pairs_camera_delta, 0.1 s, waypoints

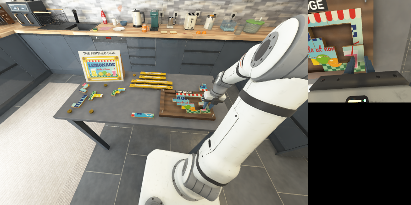R 354 29 685, -1 64 77, 100 7 -5, 28. Base. Head 9 50. Camera 594, 0 -64 -77

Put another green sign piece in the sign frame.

position x=+0 y=+5 z=+4 rotation rx=+0.0 ry=+0.6 rz=+0.4 grip=-28
